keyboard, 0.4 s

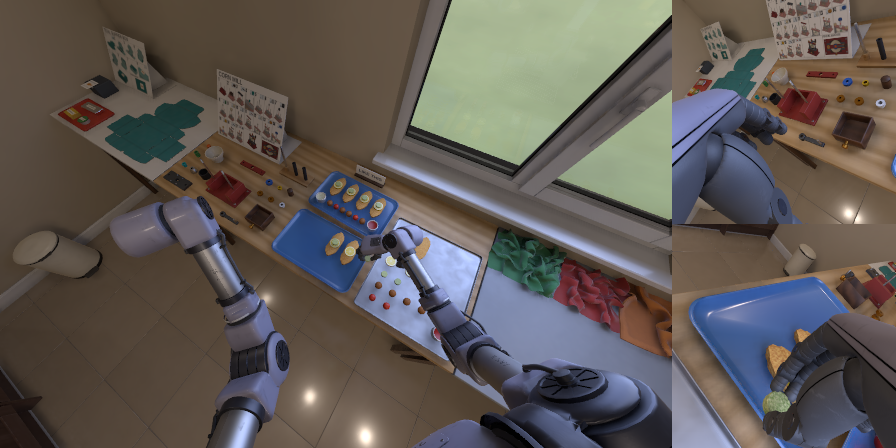R 127 844 311, 0 100 0, -99 0 16, 17, tips 15 30 125, 22 63 125, 5 63 126, -11 41 61, -27 39 55. L -340 523 270, 0 100 0, 42 0 -91, 96, tips 15 12 123, 26 -105 124, 5 -106 125, -16 -106 122, -40 -102 103. Base. Camera 913, 0 88 48, 100 0 0

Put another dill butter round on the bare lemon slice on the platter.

R> a57 f12 w35 x14
